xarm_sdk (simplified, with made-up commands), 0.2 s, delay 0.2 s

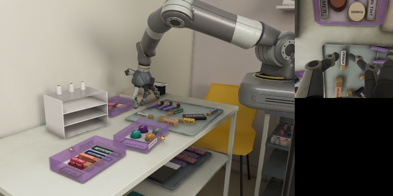R 651 -101 74, 16 -8 -98, -18 -98 5, 26, tips 0 -26 176, 30 125 157, 0 23 178, -30 125 157. Base. Camera 91 1086 460, 38 -88 -26, -92 -40 1
arm.set_servo_cartesian([650.6, -101.0, 73.6, 176.8, -9.6, -9.6])
arm.set_gripper_position(146)
arm.move_thumb(0.0, -26.2, 176.1)
arm.move_index(30.3, 125.0, 156.8)
arm.move_middle(0.0, 23.2, 178.0)
arm.move_ring(-30.3, 125.0, 156.7)
base.move(0.0, 0.0, 0.0)

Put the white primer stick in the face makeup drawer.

arm.set_servo_cartesian([650.8, -100.9, 49.5, 177.0, -10.1, -10.1])
arm.set_gripper_position(141)
arm.move_thumb(0.0, -26.0, 176.2)
arm.move_index(30.3, 124.2, 156.5)
arm.move_middle(0.0, 23.7, 178.3)
arm.move_ring(-30.3, 126.0, 156.0)
base.move(-0.1, 0.0, 0.0)
